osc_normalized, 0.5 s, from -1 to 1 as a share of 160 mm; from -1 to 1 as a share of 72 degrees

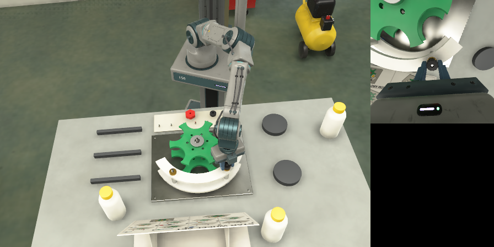R 643 295 124, 0 0 -100, -65 76 0, 28. Base. Camera 1306 450 1259, -56 -26 -79, -34 94 -7

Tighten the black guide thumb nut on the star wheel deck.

[-0.001, -0.003, -0.005, 0.000, -0.001, -0.147, 0.21, 0.000, 0.000, 0.000]
